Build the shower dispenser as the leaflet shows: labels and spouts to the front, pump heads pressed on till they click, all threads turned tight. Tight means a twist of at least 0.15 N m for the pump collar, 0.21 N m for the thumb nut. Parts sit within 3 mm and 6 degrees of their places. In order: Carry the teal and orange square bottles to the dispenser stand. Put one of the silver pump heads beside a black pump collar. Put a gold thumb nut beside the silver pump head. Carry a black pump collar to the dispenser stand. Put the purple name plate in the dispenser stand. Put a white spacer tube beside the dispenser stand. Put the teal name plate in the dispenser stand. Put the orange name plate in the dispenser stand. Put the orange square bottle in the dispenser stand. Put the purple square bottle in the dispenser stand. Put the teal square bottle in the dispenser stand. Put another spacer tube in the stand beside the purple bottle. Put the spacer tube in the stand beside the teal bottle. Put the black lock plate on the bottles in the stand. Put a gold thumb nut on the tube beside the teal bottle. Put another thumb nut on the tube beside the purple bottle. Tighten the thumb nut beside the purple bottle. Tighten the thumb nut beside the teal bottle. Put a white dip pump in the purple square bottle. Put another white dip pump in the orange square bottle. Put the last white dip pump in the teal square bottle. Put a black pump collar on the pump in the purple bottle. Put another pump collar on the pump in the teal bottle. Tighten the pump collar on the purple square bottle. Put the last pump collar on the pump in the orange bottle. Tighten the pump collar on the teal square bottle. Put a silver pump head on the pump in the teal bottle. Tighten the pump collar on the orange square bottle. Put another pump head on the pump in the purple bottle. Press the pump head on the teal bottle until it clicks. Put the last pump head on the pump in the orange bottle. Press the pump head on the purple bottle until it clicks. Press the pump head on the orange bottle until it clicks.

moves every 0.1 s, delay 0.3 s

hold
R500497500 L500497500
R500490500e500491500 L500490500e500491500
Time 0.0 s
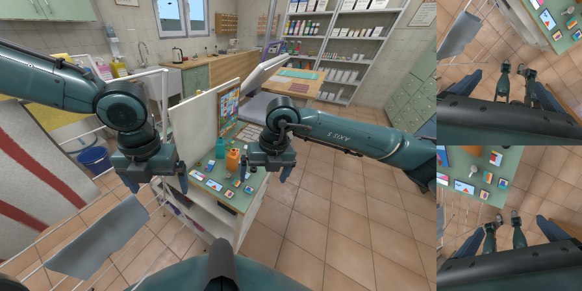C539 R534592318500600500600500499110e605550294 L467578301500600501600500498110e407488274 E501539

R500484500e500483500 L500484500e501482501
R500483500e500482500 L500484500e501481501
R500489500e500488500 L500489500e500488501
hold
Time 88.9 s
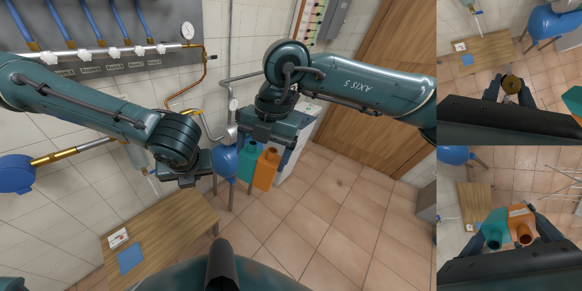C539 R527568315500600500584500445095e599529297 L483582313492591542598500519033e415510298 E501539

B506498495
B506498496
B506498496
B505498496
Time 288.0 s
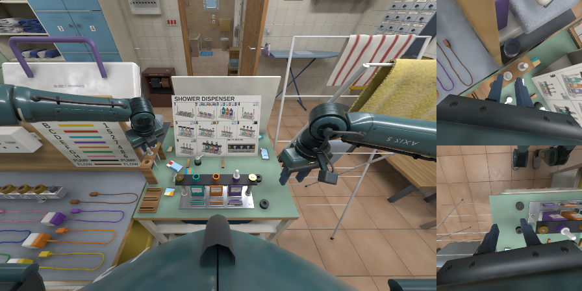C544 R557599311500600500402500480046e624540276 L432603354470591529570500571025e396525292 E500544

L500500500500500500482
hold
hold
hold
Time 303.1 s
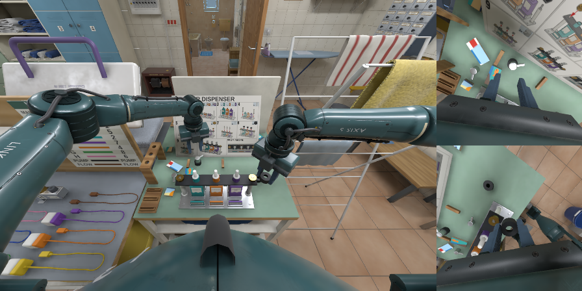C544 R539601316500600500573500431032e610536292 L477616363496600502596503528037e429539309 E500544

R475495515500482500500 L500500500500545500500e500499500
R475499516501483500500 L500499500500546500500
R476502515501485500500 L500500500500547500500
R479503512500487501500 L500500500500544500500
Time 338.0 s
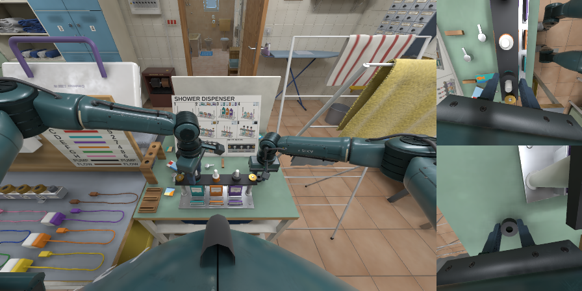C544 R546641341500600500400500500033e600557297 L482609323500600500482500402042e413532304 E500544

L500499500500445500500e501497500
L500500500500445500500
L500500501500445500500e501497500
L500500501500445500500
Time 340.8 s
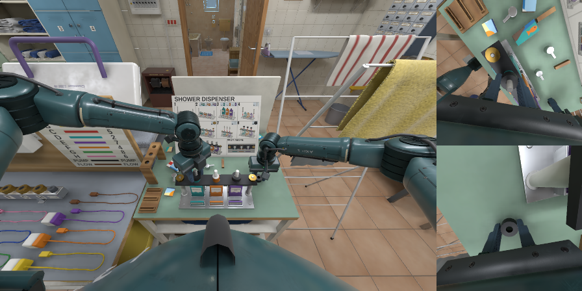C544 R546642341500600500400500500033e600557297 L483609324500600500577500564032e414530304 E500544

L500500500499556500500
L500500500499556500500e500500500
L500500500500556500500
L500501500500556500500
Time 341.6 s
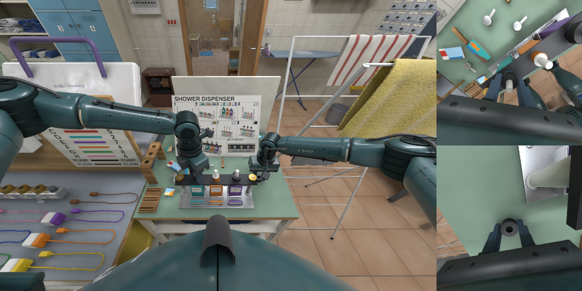C544 R546642341500600500400500500033e600557297 L483609324501600500556500417032e413532304 E500544

L500500500500555500500
L500500500500556500500e500500500
L500500500500556500500
L500500500500556500500
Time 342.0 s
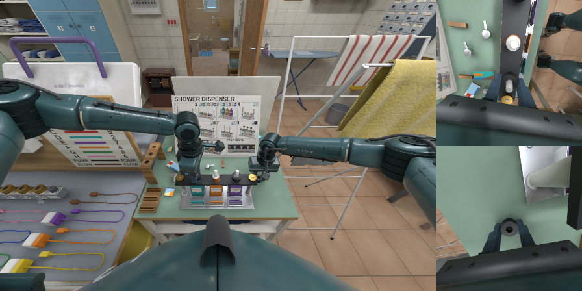C544 R546642341500600500400500500033e600557297 L483609324500600500476500403032e413533304 E500544

L500501500500555500500e500499500
L500500500500555500500
L500500500500556500500
L500500500500555500500
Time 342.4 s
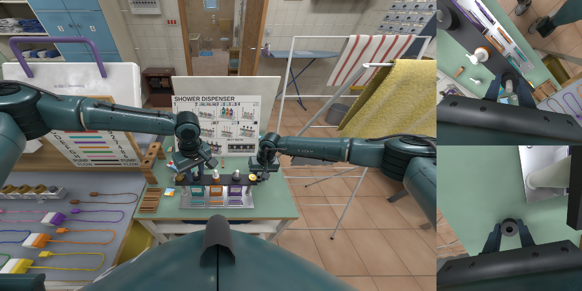C544 R546642341500600500400500500033e600557297 L483609324500600500417500444032e413533304 E500544

L500500500499555500500e499501500
L500500500499556500500
L500501500500556500500e500498500
L500501500500551499500
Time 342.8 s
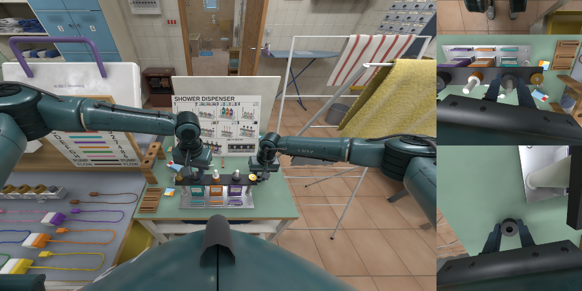C544 R546642341500600500400500500033e600557297 L483609323500600500403500523032e413534304 E500544

L500500500499532500500
L500500500500512500500
hold
hold
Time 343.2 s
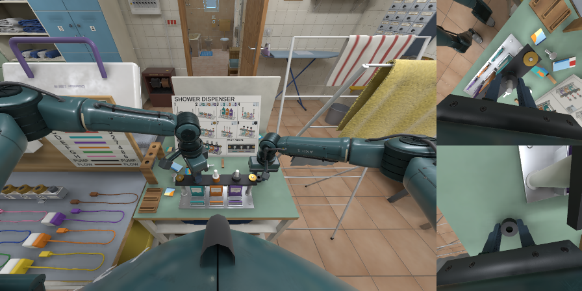C544 R546642341500600500400500500033e600557297 L483610324500600500455500589032e413534304 E500544

L500500500500500500510
hold
hold
hold
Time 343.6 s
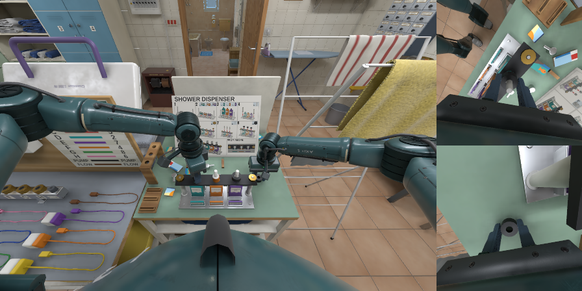C544 R546642341500600500400500500033e600557297 L483610324500600500459500591032e413534304 E500544

L500500500500496500500
L500500500500476500500
L500500500500456500500e500499500
L500500500500447500500
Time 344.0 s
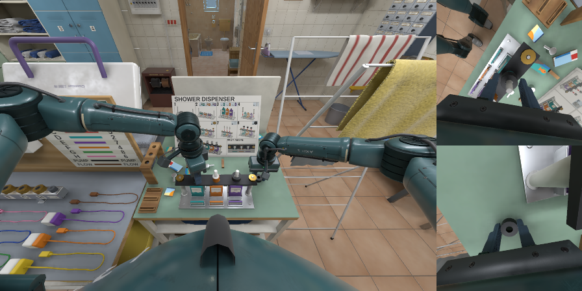C544 R546642341500600500400500500033e600557297 L483610324500600500459500591042e413534304 E500544

L500500500500445500500e501497500
L500500500500444500500
L500500500500444501500
L500500500500445501500e500498500
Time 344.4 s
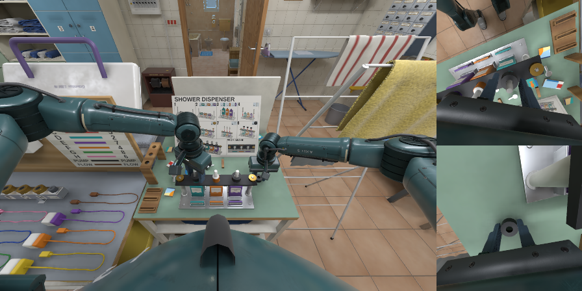C544 R546642341500600500400500500033e600557297 L483610324500600500412500548042e413534304 E500544

L500500501501445500500
L500500500501444500500
L500500500500444500500e500498500
L500500500500444501500
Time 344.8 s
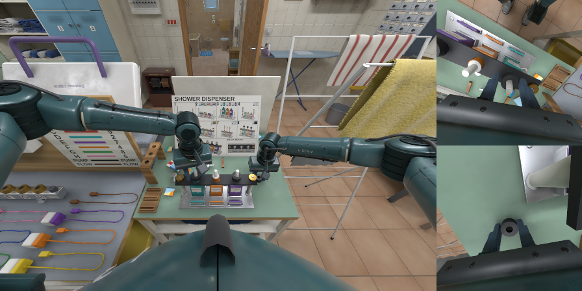C544 R546642341500600500400500500033e600557297 L483609324500600500406500467042e413533304 E500544

L500500500500445501500e503497501
L500500500500445500500
L500500500500445500500
L500500500500445500500e501497500
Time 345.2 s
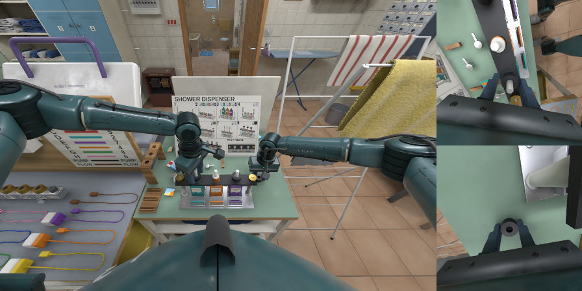C544 R546642341500600500400500500033e600557297 L483610324500600500462500408042e414533304 E500544

L500500500500444500500
L500500500500445500500
L500500500500445501500e500497500
L500500500501444501500
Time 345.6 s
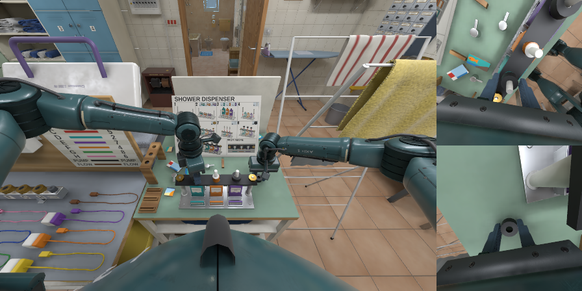C544 R546642341500600500400500500033e600557297 L483610324500600500543500410042e414532304 E500544

L500500500501444500500
L500500500500445500500e501497500
L500500500500445500500
L500500500500445500500
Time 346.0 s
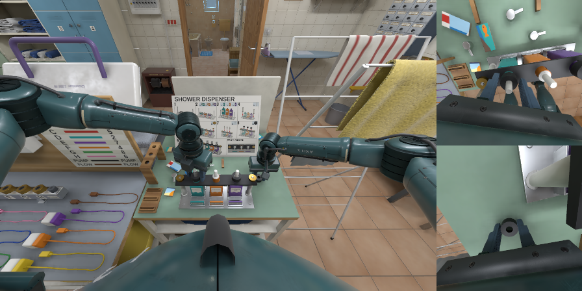C544 R546642341500600500400500500033e600557297 L483610324500600500596500471042e414531304 E500544

L500500500500444500500e501498500
L500500500500444501500
L500500500501444501500
L500500500501445500500e501498500
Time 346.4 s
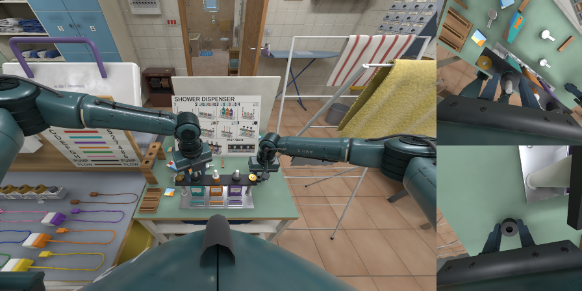C544 R546642341500600500400500500033e600557297 L483610324500600500586500551042e414531304 E500544

L500500500500449500500
L500500500500468500500
L500500500500488500500
hold
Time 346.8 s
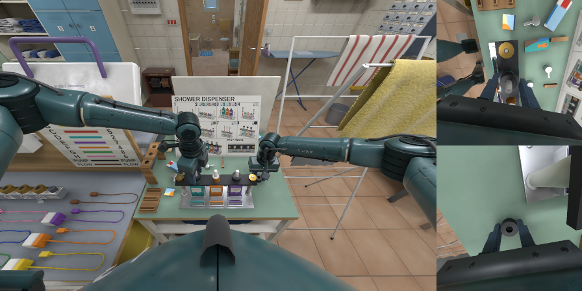C544 R546642341500600500400500500033e600557297 L483610324500600500530500596042e415530304 E500544

L500500500500500500482
hold
hold
hold
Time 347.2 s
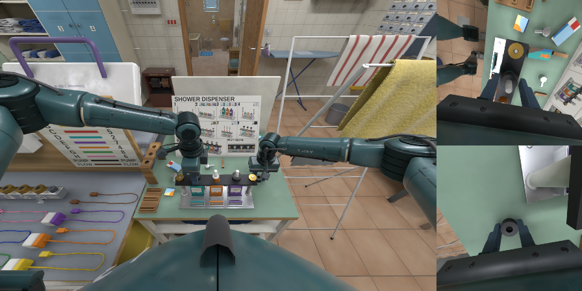C544 R546642341500600500400500500033e600557297 L483610324500600500501500600042e415530304 E500544

L500500500500504500500
L500500500500523500500
L500500500500544500500e500500500
L500500500500554500500
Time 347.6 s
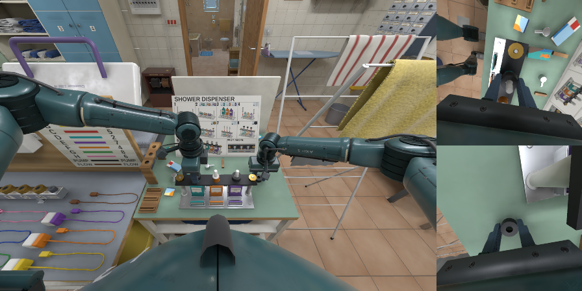C544 R546642341500600500400500500033e600557297 L483610324500600500501500600033e415530304 E500544

L500500500499555500500
L500500500499556500500e499502500
L500500500500556500500
L500500500500556500500e500500500
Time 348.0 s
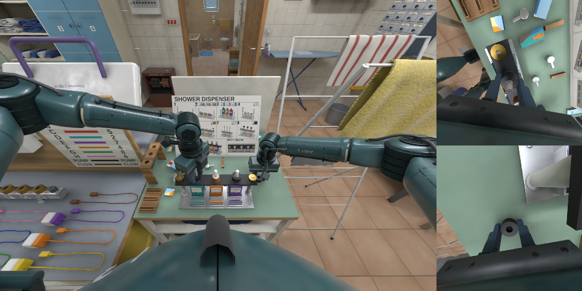C544 R546642341500600500400500500033e600557297 L483610324500600500561500579033e415530304 E500544

L500500500499555500500
L500500500499555500500
L500500500500555500500e500500500
L500500500500555500500
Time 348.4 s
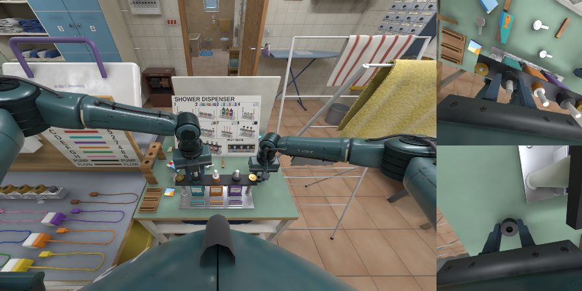C544 R546642341500600500400500500033e600557297 L483610324500600500600500507033e414531304 E500544

L500500500500556500500
L500500500500556500500e500501500
L500500500500556500500
L500500500500555500500
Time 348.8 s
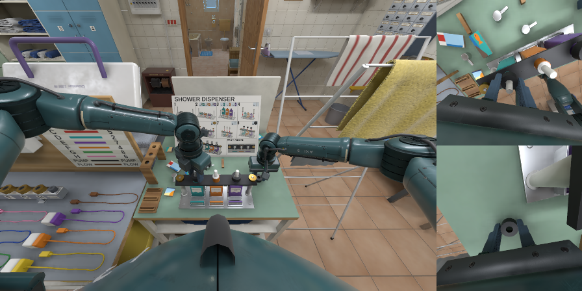C544 R546642341500600500400500500033e600557297 L483610324500600500573500431033e414532304 E500544

L500500500500555500500e500499500
L500500500500555500500
L500500500500556500500
L500500501500556500500e500500500
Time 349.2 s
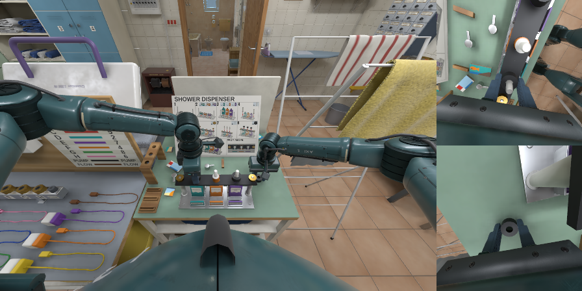C544 R546642341500600500400500500033e600557297 L483610324500600500498500400033e413533304 E500544

L500500501500556500500
L500500500500555500500
L500500500500555499500e500501500
L500500500500556499500
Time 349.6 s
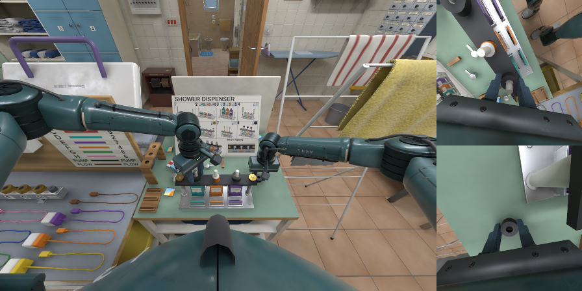C544 R546642341500600500400500500033e600557297 L483610324500600500424500435033e414533304 E500544

L500500500500556500500
L500500500500556500500e500500500
L500500500500555499500
L500500500500555499500
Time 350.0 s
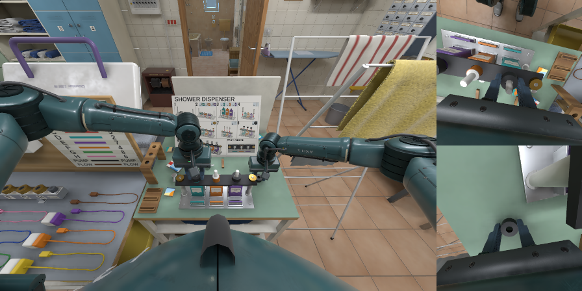C544 R546642341500600500400500500033e600557297 L483610324500600500401500512033e414534304 E500544

L500500500500552500500e500501500
L500500500500533500500
hold
L500500500
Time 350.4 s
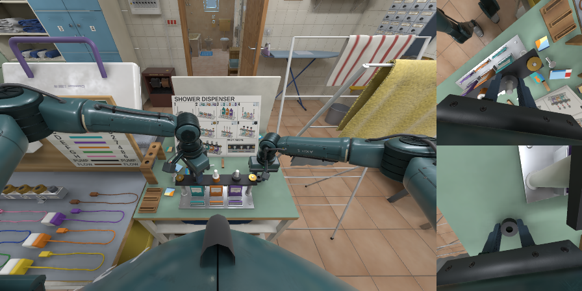C544 R546642341500600500400500500033e600557297 L483610324500600500442500581033e413535304 E500544

hold
L500500500500500500510
L500500500500500500509
hold
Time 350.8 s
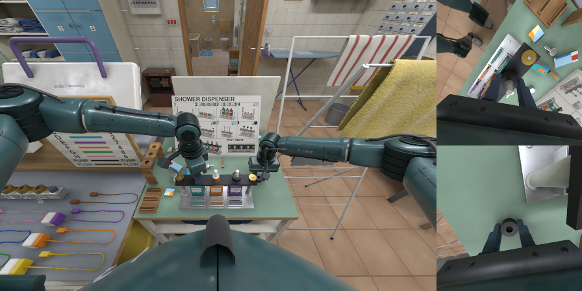C544 R546642341500600500400500500033e600557297 L483611324500600500458500591033e413535304 E500544

hold
L500500500500496500500
L500500500500477500500
L500500500500457500500e501496500
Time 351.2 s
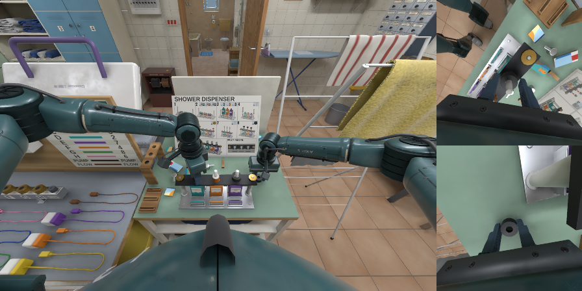C544 R546642341500600500400500500033e600557297 L483611324500600500458500591042e413535304 E500544

L500500500500447500500
L501500500500445501500
L500500500500444501500
L500500500500445500500e500499500
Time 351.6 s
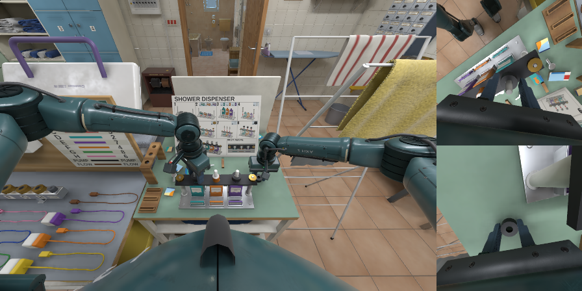C544 R546642341500600500400500500033e600557297 L483610324500600500424500565042e413534304 E500544

L500500500501445500500
L500500500501445501500e500497500
L500500500500445500500
L500500500500445500500e501497500
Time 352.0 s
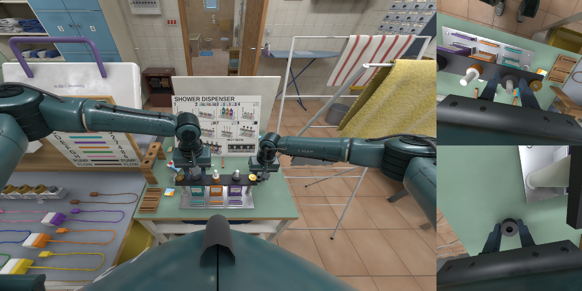C544 R546642341500600500400500500033e600557297 L483611324500600500401500487042e413534304 E500544

L500500500500445500500
L500500500500445500500
L500500500500444501500e500497500
L500500500500448501500
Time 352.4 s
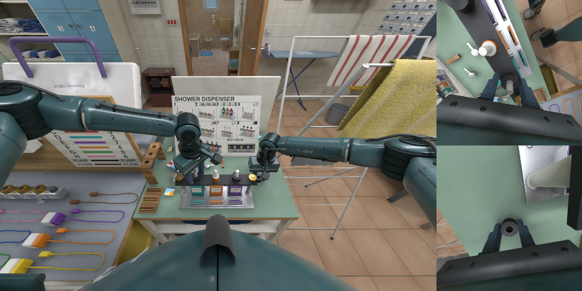C544 R546642341500600500400500500033e600557297 L483610324500600500443500418042e414533304 E500544

L500499500500468500500
L500500500500489500500
hold
L500500500500500500482
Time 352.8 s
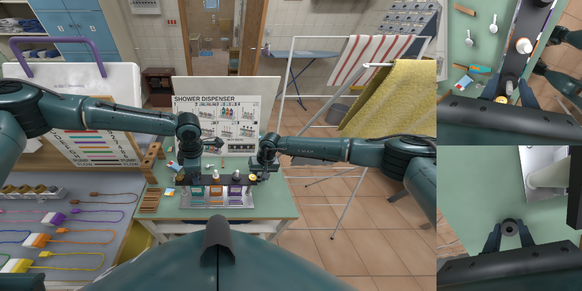C544 R546642341500600500400500500033e600557297 L483610324500600500516500401042e414533304 E500544

hold
L500500500
hold
hold
hold
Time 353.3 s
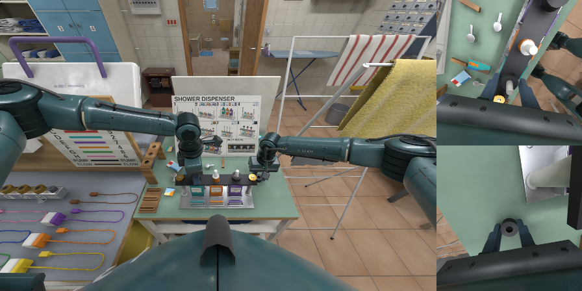C544 R546642341500600500400500500033e600557297 L483610324500600500520500402042e414533304 E500544

hold
hold
L500500500500504500500
L500500500500522500500
